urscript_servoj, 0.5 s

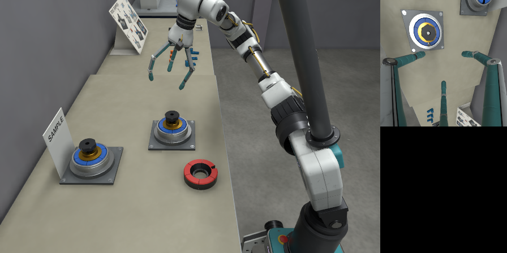R joints 160 59 -85 115 114 -112 91, 583 -295 206, 31 -6 -95, 80 -51 30, 109, tips 0 -61 199, 53 30 200, -52 31 199. Torso joints 79. Base. Camera 484 613 693, 2 -79 -62, -100 -2 0
servoj([2.7969, 1.0333, -1.4823, 2.0116, 1.9877, -1.9582, 1.5937])
rq_move(96)
set_thumb([0.000, -0.061, 0.199])
set_index([0.053, 0.030, 0.200])
set_middle([-0.052, 0.031, 0.199])
set_torso([0.079])
set_base([0.000, 0.000, 0.0000])

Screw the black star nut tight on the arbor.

servoj([2.7735, 1.0730, -1.4738, 1.9805, 1.9144, -2.0021, 1.4113])
rq_move(95)
set_middle([-0.053, 0.031, 0.199])
set_base([0.000, 0.000, -0.0001])
